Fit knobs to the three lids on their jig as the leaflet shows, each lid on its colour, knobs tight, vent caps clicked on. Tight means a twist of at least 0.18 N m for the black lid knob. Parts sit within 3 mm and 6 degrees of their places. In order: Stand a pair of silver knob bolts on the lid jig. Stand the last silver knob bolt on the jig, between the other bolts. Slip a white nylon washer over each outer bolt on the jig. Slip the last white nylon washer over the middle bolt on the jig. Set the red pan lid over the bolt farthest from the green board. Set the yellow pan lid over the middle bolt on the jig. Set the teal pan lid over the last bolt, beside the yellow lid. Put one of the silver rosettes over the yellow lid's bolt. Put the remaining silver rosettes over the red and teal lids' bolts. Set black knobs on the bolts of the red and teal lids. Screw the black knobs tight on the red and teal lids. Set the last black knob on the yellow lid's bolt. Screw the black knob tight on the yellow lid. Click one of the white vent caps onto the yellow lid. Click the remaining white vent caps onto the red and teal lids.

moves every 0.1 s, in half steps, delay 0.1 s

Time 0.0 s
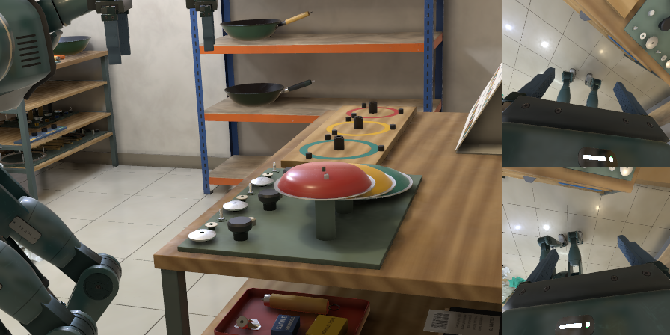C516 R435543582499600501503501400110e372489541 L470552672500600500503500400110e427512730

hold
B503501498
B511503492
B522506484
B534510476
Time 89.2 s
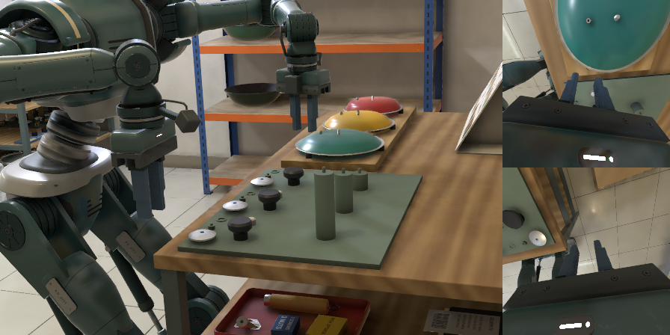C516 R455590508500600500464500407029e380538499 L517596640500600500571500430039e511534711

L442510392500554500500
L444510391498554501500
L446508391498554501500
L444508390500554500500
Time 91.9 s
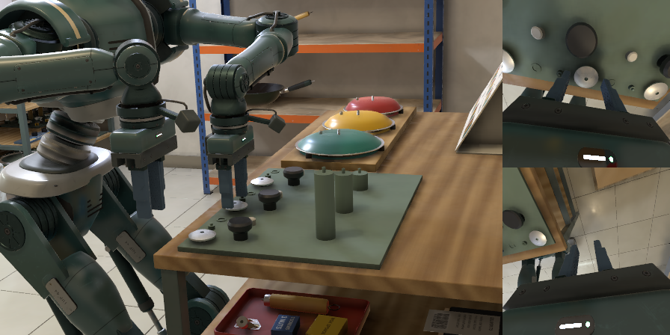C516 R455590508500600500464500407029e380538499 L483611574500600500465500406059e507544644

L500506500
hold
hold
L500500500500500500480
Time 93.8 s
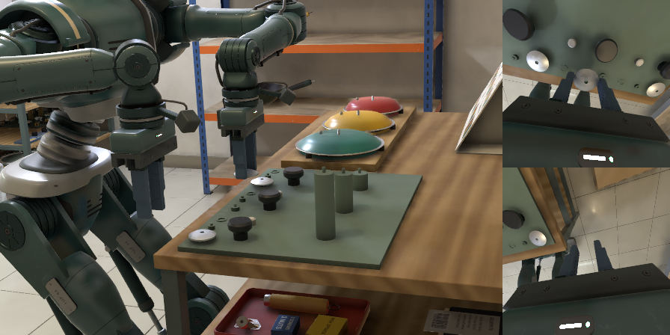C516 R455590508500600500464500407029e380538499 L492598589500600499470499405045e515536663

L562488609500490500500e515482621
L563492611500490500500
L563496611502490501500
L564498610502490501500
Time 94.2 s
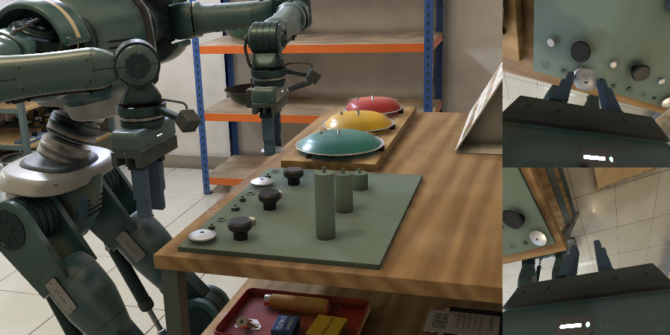C516 R455590508500600500464500407029e380538499 L505596612500600499477499403045e517534689

L564496608502490499500
L562494609502490499500
L563496611500490500500
L564496610500490500500
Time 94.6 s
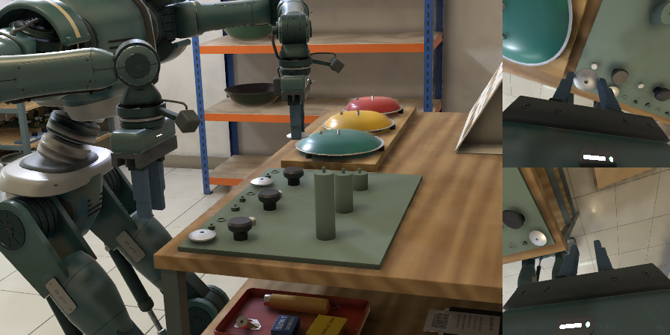C516 R455590508500600500464500407029e380538499 L519595636500600500485500401045e510534713

L564496610502490499500e455494580
Re500498500 L563496606502490499500
L563496606500490500500
L563496611500490500500
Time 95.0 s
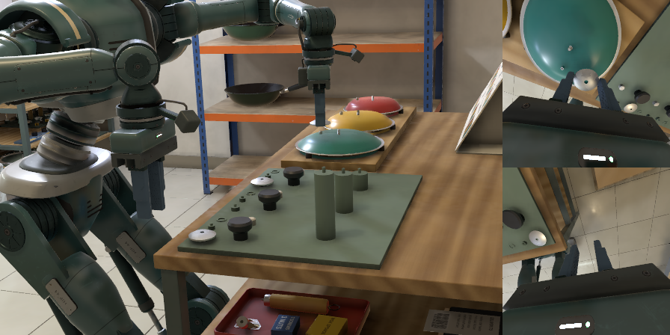C516 R455590508500600500464500407029e380538499 L532594659500600500492500400045e501533729

L562496609502490499500
L564494608501490498500
L564496608499490498500
L564498608500490500500
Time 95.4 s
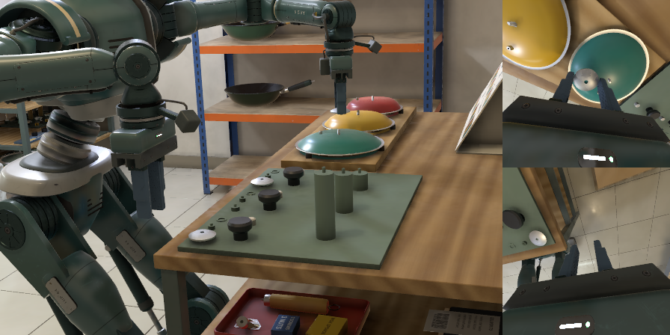C516 R455590508500600500464500407029e380538499 L546593683500600500499500400045e493535737

L558500602502490499500
L553502593502492499500
L546506576502494499500
L536508556500494500500
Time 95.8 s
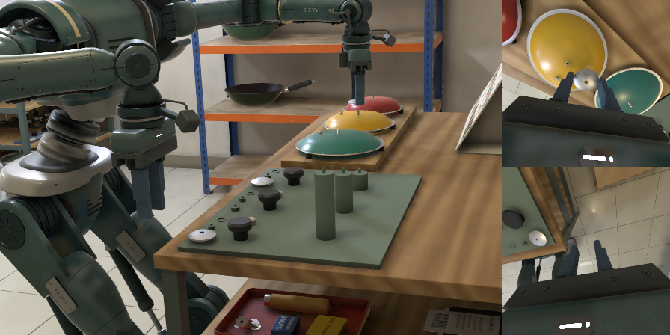C516 R455590508500600500464500407029e380538499 L558593704499600500506500400045e492535738

L523510535
L512510519501498498500
L504506507
hold
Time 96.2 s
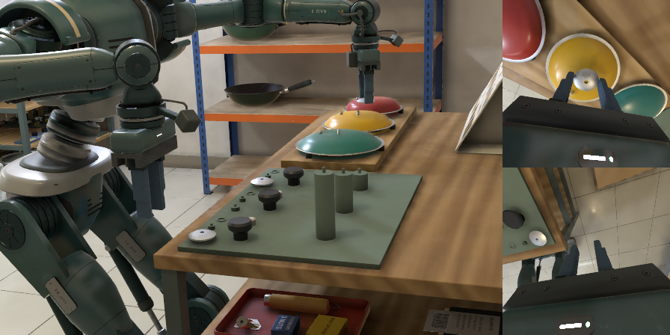C516 R455590508500600500464500407029e380538499 L562595711500600500508500400045e492536738

hold
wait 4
L493504498
L485508498
L477512501
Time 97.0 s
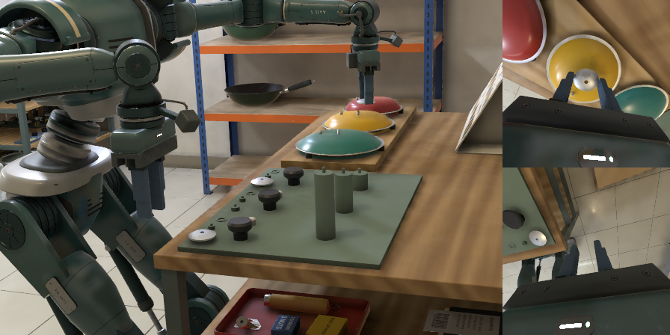C516 R455590508500600500464500407029e380538499 L561596711500600500508500400045e491536739

L477514499
L483514499
L493512498
L498510501
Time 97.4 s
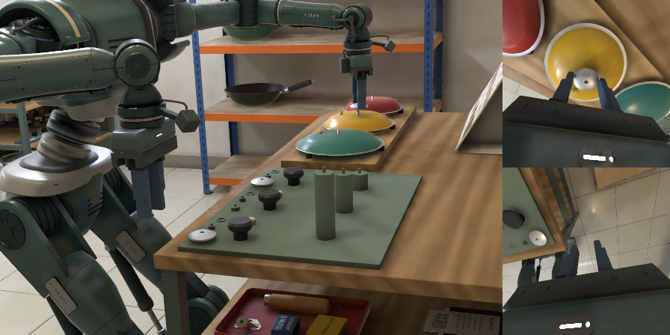C516 R455590508500600500464500407029e380538499 L557599711500600500508500400045e489537741

L500510500
L500512500
L500512500
L500512500
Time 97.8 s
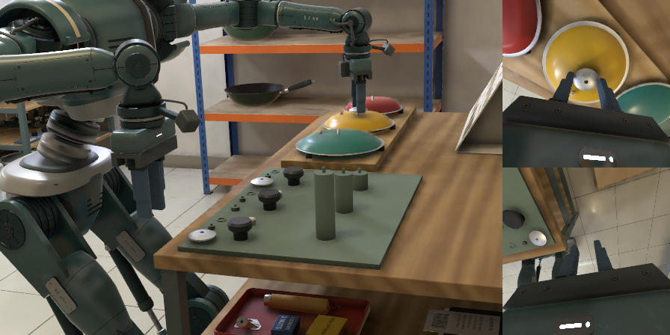C516 R455590508500600500464500407029e380538499 L557601711500600500508500400045e489537741

L500510500
L500508500
L500506500
hold
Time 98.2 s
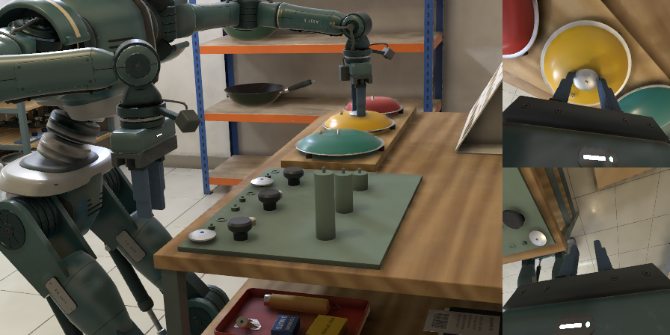C516 R455590508500600500464500407029e380538499 L557603711500600500508500400045e489538741

hold
L500500500498500501510
L500500500498500501509
hold
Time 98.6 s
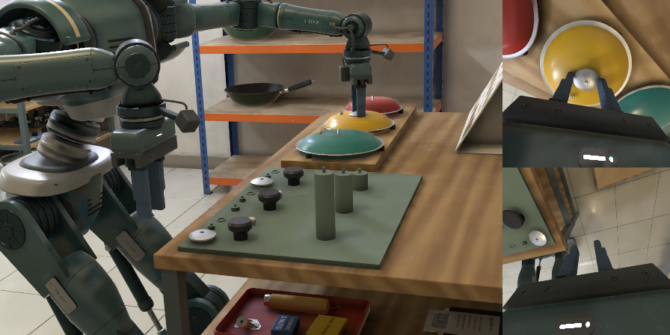C516 R455590508500600500464500407029e380538499 L557603711500600500508500400054e489538741

hold
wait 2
R501498502 L499494498
R501496504 L498482499
R504496507 L493466490
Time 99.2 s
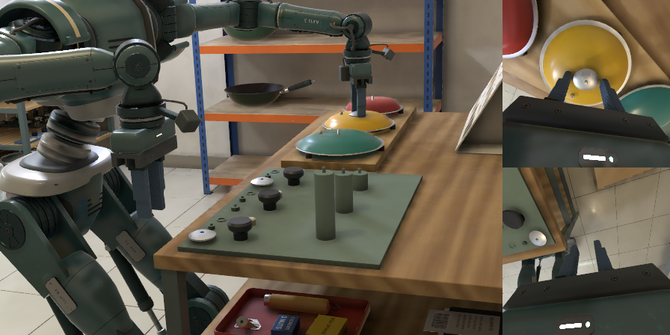C516 R455590509500600500464500407029e380538499 L557602711500600500508500400054e489537741

R507498515 L484452475500504500500
R511500522 L470450450500506500500
R512504528 L455458426500510500500e498486499
R514510531500498500529 L442474405501512502504e508486491
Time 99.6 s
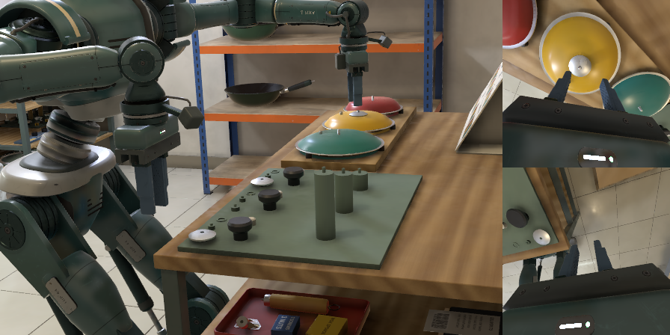C516 R456589512500600500464500407029e383539498 L552593703500600500505500400054e488535742

R514512533 L435492396501512502500
R516514533 L432506391500512500500
R516512533 L432512391500514500500
R514514533 L434516390501514502500
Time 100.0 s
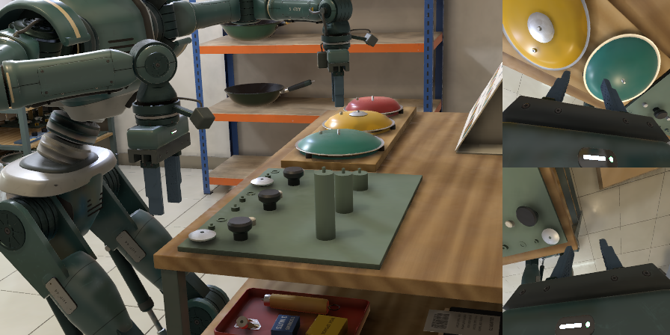C516 R460592519500600500465500406057e388542497 L538591681501600500496500400058e492534738

R514516533e529504498 L436518392501514502500
R514516533 L434518390498514501500e547496448
R516514533 L432516391498514501500e551498434
R514516533 L432516391498512501500e554502421
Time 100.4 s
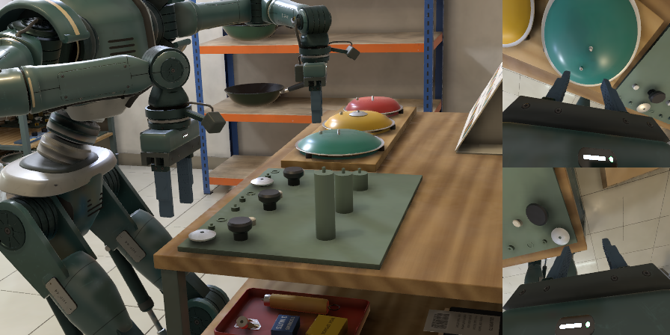C516 R463595526500600500465500406058e394543497 L524595657500600500485500401058e503534726

R514518531500498500500 L434518390500512500500e554504409
R516516531 L434516390498514501500
R515518529 L434516392498514501500
R513518529 L438518398498512501500
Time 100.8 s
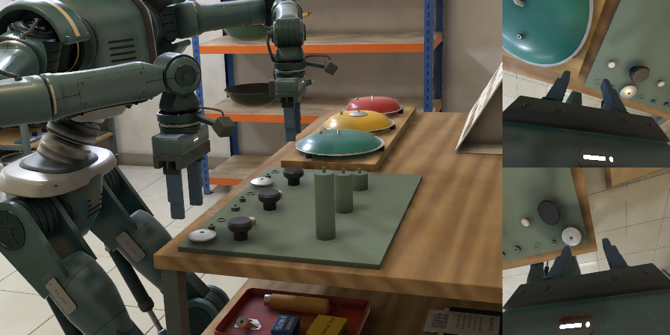C516 R466599533500600499465499406058e401547497 L510598634500600500476500403058e513536705

R512520528 L440520403500512500500
R509518522 L450520417500510500500
R507516515 L460520435498508501500
R505514509 L472518454498506501500
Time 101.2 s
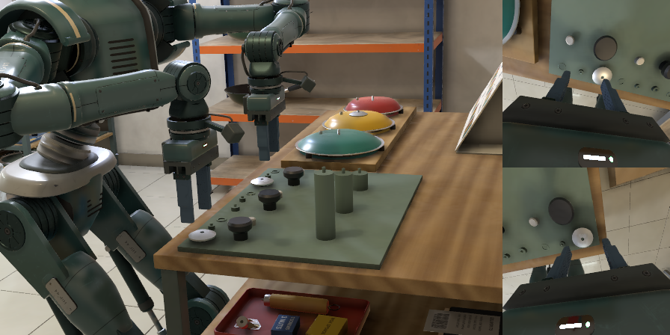C516 R468603538500600499465499406058e405549498 L498603614500600501468501405058e517539684

R502510506 L484516474
L494510487
hold
hold
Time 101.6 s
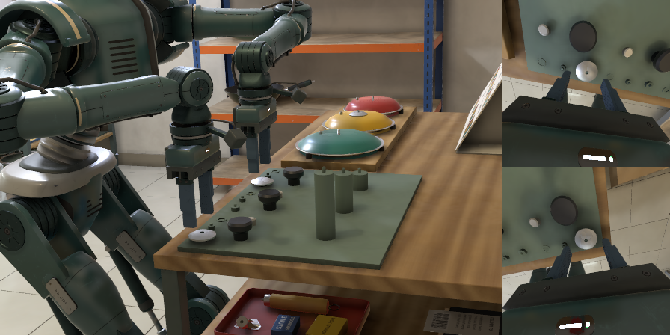C516 R469605539500600500465500406058e406550498 L495605609500600500466500406058e517540680

L500500500
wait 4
R502508499 L502506501
R504514499 L502514501
R504522499 L504524499
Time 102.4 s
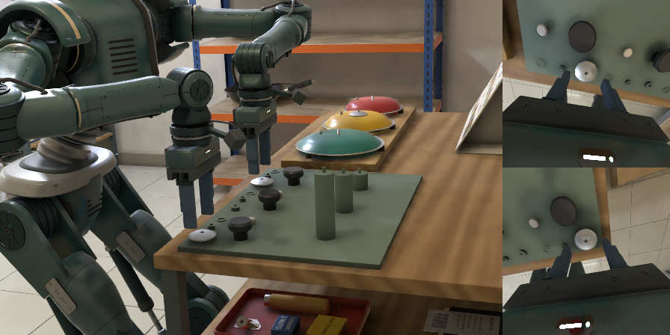C516 R469606539500600499465500406058e406551498 L495607609500600500466500406058e517541680

R503526497 L504528499
R501526498 L502526499
R500520500 L500520500e499504498
R500512500 L500512500
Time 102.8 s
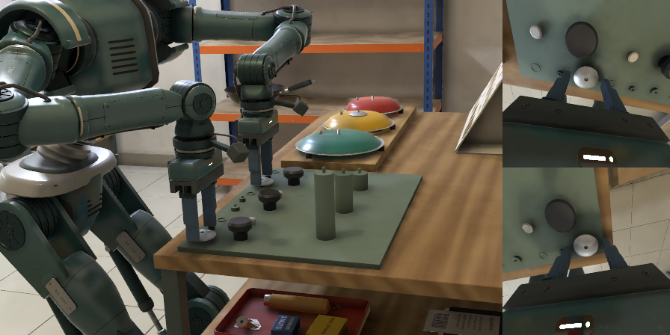C516 R469611539500600500465500406058e406552498 L495612609500600500466500406058e517544680

R500506500 L500504500
L500502500
hold
R500500500500498500480 L500500500500500500480
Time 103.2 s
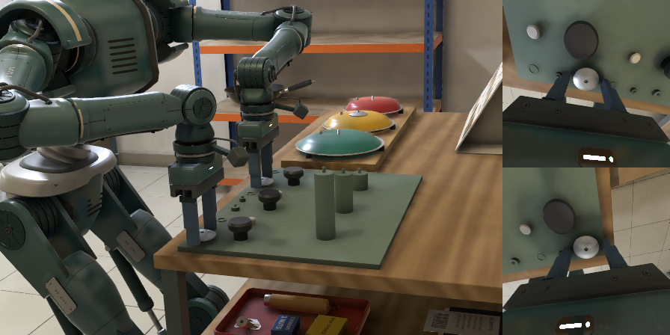C516 R469612539500600500465500406058e406552498 L495613609500600500466500406058e517544679

hold
hold
hold
hold
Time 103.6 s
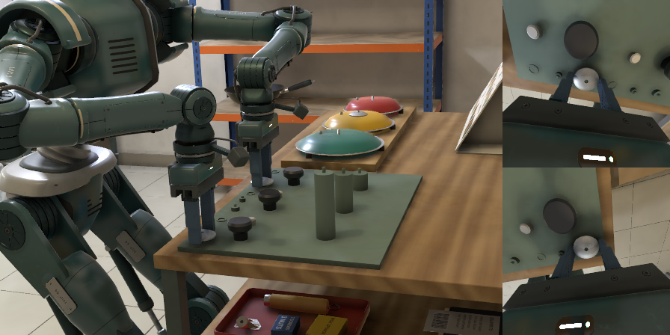C516 R469612539500600500466500406045e406552498 L495613609500600500466500406045e517544679

R500500500500500500492 L500500500500500500492
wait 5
R500494500 L500494500
R500488500 L500486500
R500480500 L500474500
R500474500 L500466500
R500476500 L501468502
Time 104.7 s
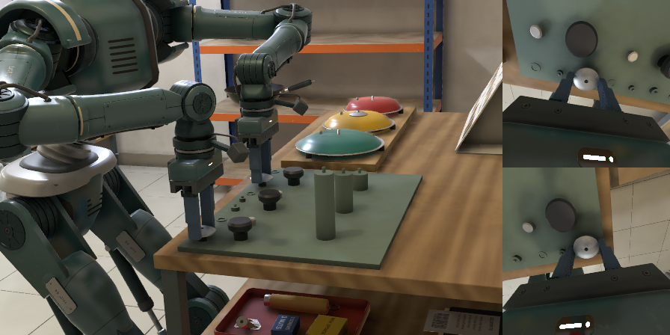C516 R469609539500600500466500406045e406551498 L495609609500600500466500406045e517541680

R500482500 L500478500
R500490500 L500488500
hold
hold
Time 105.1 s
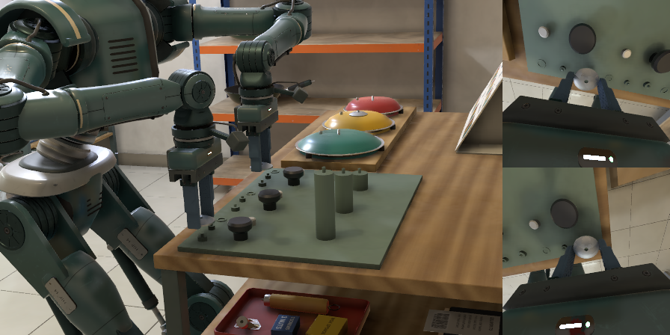C516 R469605539500600500466500406045e406550498 L495605609500600500466500406045e517539680

L500500500
hold
B500503500
B500509500
B499515500
B499521500
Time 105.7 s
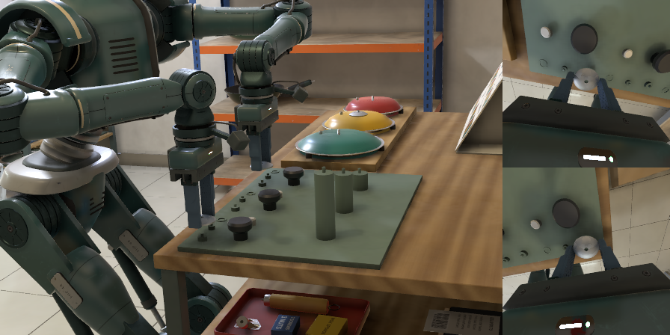C516 R470606541500600500466500406045e407550501 L496605611500600500466500406045e518539683

B498526500
B498531500
B498534500
B499535500
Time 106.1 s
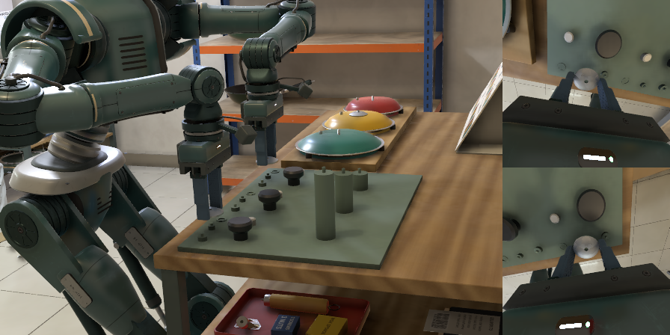C516 R474605552500600500466500406045e411550513 L499605623500600500466500406045e522539695

B499535500
B498534500
B498532500
B498530500
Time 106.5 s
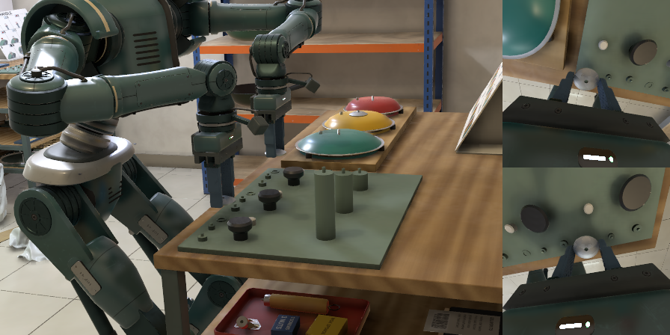C516 R478605567500600499466500406045e416550527 L504605637500600500466500406045e526539709

B499526500
B499521500
B499515500
B499508500
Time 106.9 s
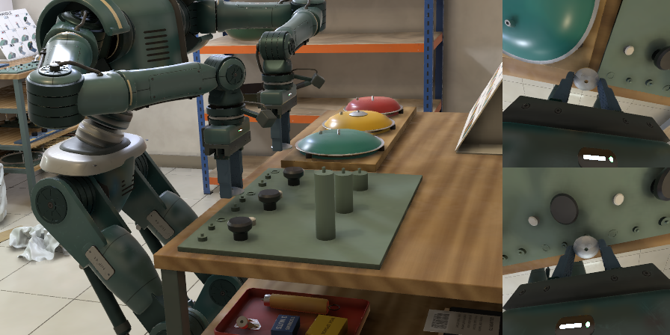C516 R481605577500600499466499406045e419550536 L507605647500600500466500406045e529540719

hold
hold
hold
hold
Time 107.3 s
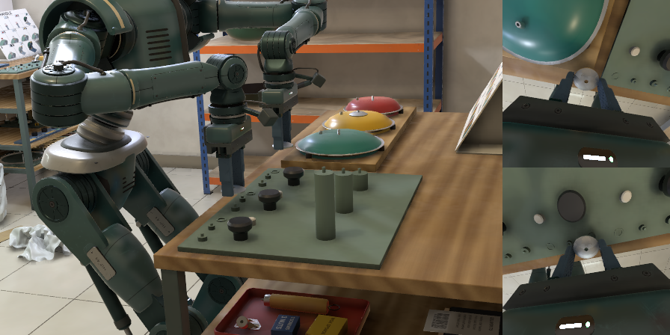C516 R482606578500600500466500406045e419550537 L507605648500600500466500406045e529539719

R504494507 L504488505
R511488516 L508476512500498500500
R524484530 L520470532500496500500
R534484544 L535470552500494500500
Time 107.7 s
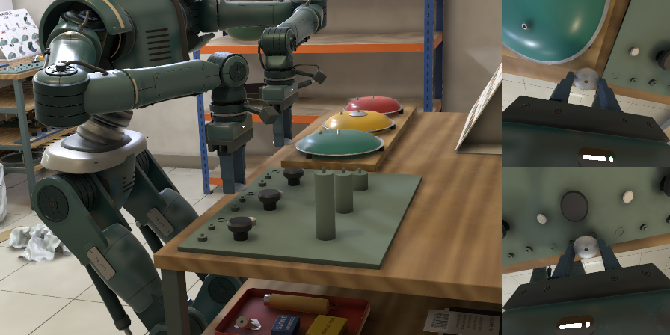C516 R483604580500600500466500406045e423551537 L509601650500600500467500406045e529537723

R545484560 L550474575500490500500
R553484572 L562480594500488500500
R560486580 L567486605500486500500
R563488583 L570490606500486500500
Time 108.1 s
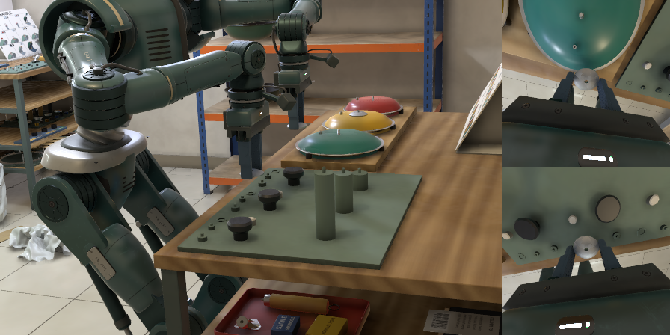C516 R493600593500600500466499406045e442554544 L520596667500600499474499403045e525535745

R563488583 L572492608502486499500
R561488584 L573494610502484499500e451492588
R563490583 L572496608500484500500
R563490583 L570496608500486500500
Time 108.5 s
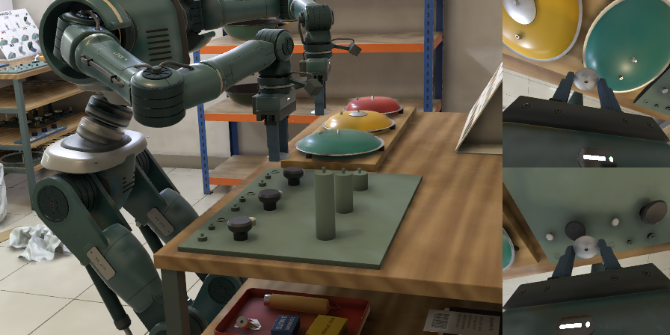C516 R507598611499600499466499406045e462556557 L536595691500600500485500401045e515535765

R563488583 L571496610502486499500
R561488584 L573496610502486499500
R560490582 L572494608500486500500
R563490583 L573494610500486500500
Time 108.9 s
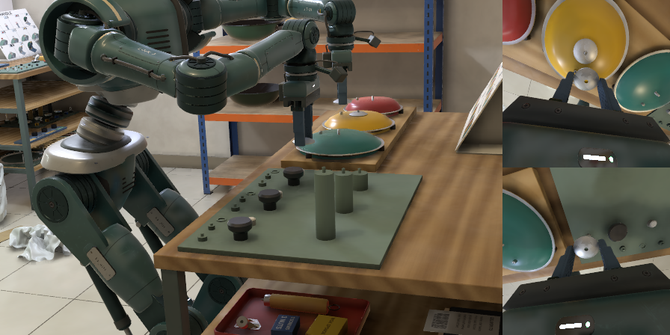C516 R520596629499600499466499406045e476553574 L551594714500600500496500400045e506536776

R563490583501502498500 L573496610502484499500e480494516
R563490583 L572498608502484499500
R561494578 L568498603499486498500
R554498569 L561502592500488500500
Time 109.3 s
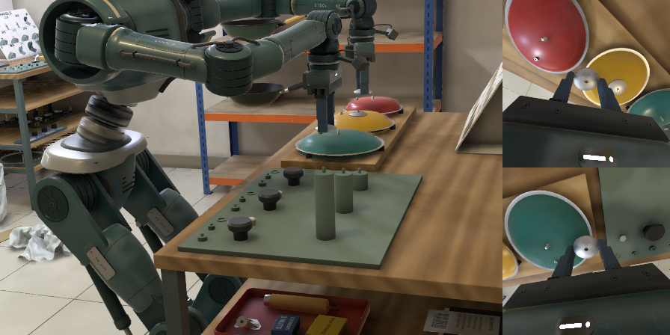C516 R534594647499600500465500406045e486549594 L566593738499600500507500400045e503535778

R544502558 L552506576502490499500
R534504544 L540508557502492499500
R523506527 L525510534
R513508515 L513510517501498498500
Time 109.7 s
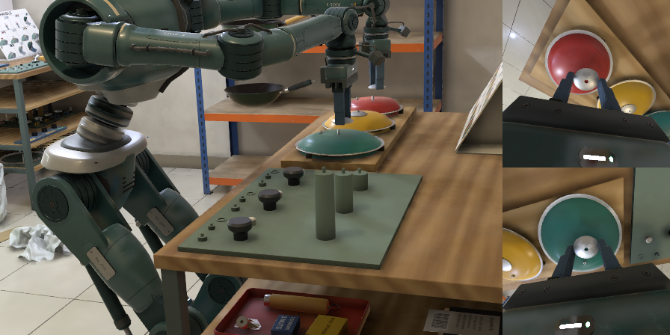C516 R542594659500600500465500406045e488546608 L576594753499600500514500401045e506536776

L506506505
L502502501
hold
hold
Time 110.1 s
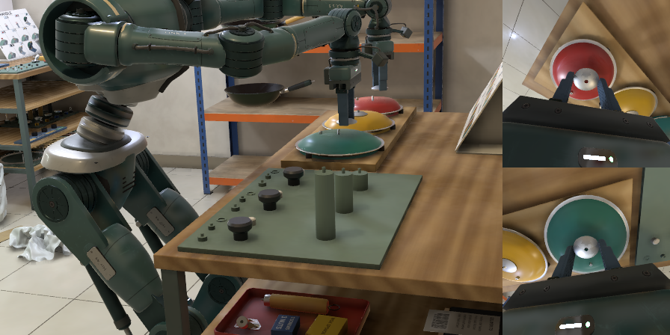C516 R543595660500600500465500406045e488546609 L578596755500600500514500401045e506536776

hold
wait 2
R493502504 L491502498
R486506508 L483506499
R482510510 L479510498
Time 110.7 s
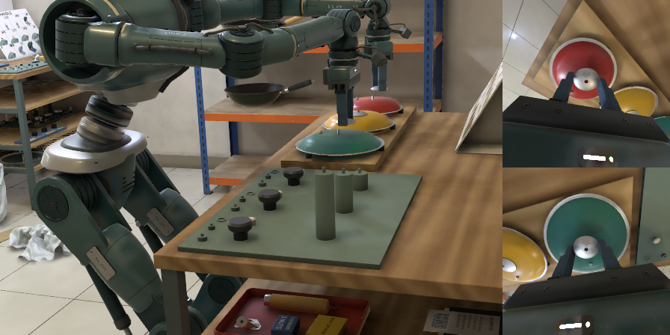C516 R542596661500600500466500406045e488547608 L576596754501600500514500401045e504536777

R482514510 L479514498
R487512506 L485514498
R493510504 L492512500
R497508503 L496510501
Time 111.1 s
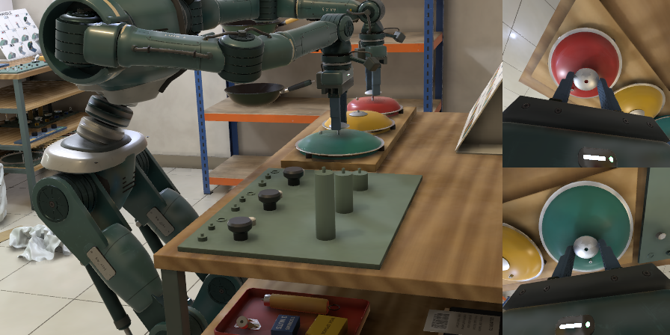C516 R539598662500600500465500406045e488549607 L573599754500600500514500401045e502537779

R499510502 L498510501
R500512500 L500512500
R500512500 L502512499
R500512500 L502512499
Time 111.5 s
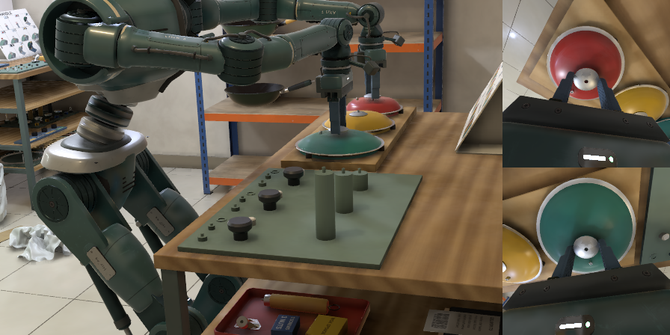C516 R539601663500600500465500406045e488550608 L572601754500600500514500401045e502538779

R500510500 L500510500
R500508500 L500508500
L500506500
hold
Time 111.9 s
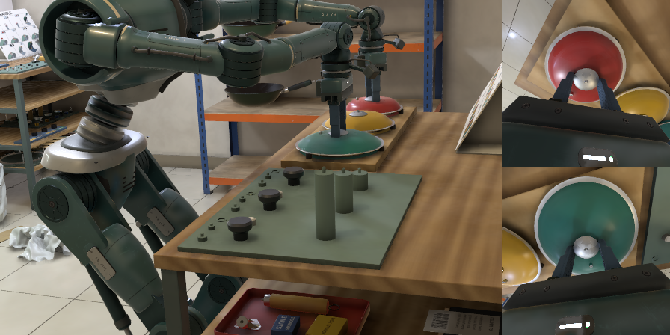C516 R539602663500600500465500406045e487551608 L572603754500600500514500401045e502538779

R500504500
hold
hold
hold
R500500500
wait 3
R500500500500500500510 L500502500498500501510
R500502500500500500509 L500500500498500501509
hold
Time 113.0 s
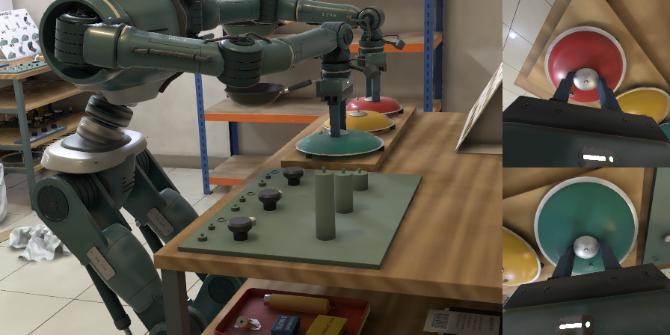C516 R539602663500600500465500406052e487551608 L572603754500600500514500401050e502538779

hold
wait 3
R499494498 L499492496
R499484496 L496480493
R495468485 L488468474500502500500
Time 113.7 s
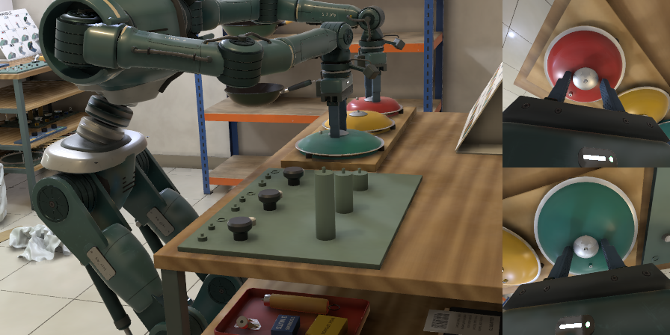C516 R539601662500600500465500406054e488550607 L572602754500600500514500401054e502538779

R486460469 L480464454500504500500
R477466444500502500500 L470468428502508499500
R468478422500502500503 L461476405500510500503
R462492407501502502500 L455486390500510500500
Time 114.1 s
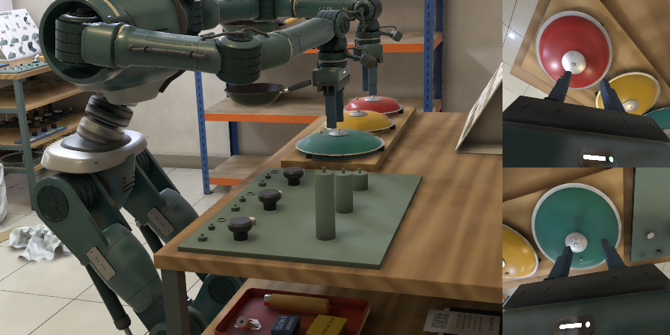C516 R535594654500600500465500406054e486548594 L567595742501600500510500401054e502536779

R458502402501504502500 L453492385500510500500
R457506404 L451498387501512502500e533494469
R459506404e453516414 L451500385499512502500e539492463
R458506402499502502500 L450500383498512501500
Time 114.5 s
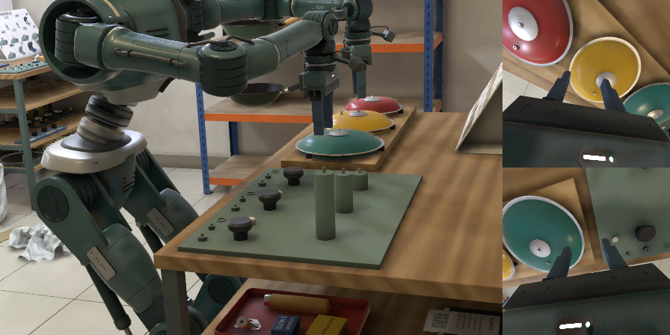C516 R526594633501600500463501407057e477551573 L557593717500600500502500400057e509535772

R457508400499504502500 L451500385500512500500
R458506402500504500500 L453500387500510500500
R458508402 L451500385501510502500
R458506402501502502500 L450500383499512502500
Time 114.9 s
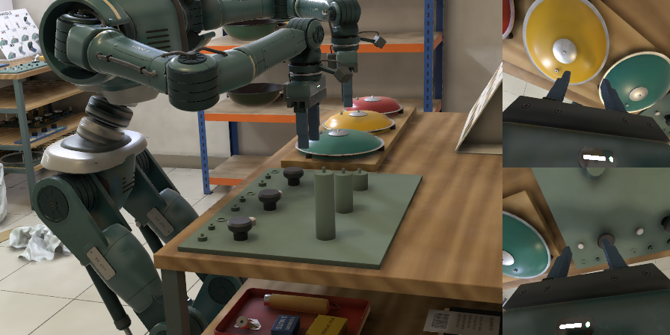C516 R517595612501600500461500408057e463552557 L547594693501600501494501400057e519536759

R458506402499504502500 L453500385498512501500e542496412
R458506402 L453500385500512500500e538494405
R458506402500502500500 L453500385500512500500e533498400
R458506402500504500500 L451500385498512501500e525498394
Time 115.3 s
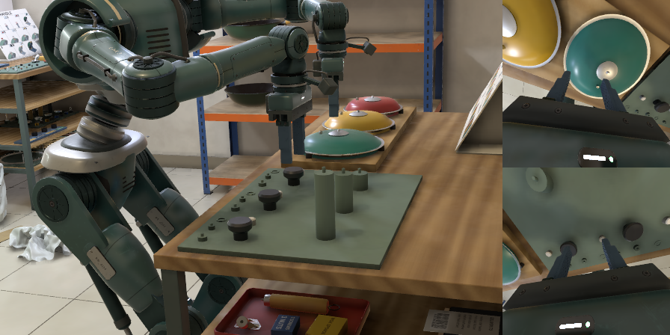C516 R508597591500600500459500409057e446551545 L536594668500600501485501401057e527535738

R457504400 L452498383498510501500
R457506400 L452500383500510500500
R457506400500502500500 L450502383500512500500
R458508402500504500500 L451504385498512499500
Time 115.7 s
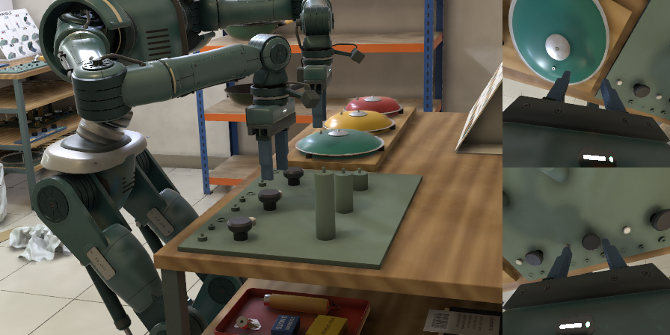C516 R499598569500600500458500409057e428549538 L526594642500600501477501403057e529535713

R458508402 L453508387498512499500
R459510406499504502500 L455516390498510501500
R461510413 L459524399500510500500
R470512430 L469534424500508500500
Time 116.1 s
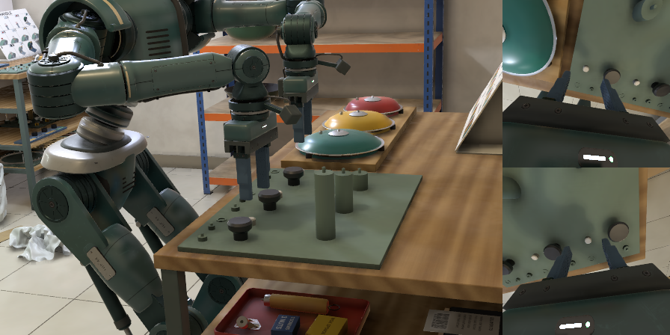C516 R490600549500600500455500411057e415546536 L515596619500600500469500405057e523537690

R478512446500502500500 L478540448498506499500
R485514465 L489536472
R490512482 L499524490
R496508493 L501514498
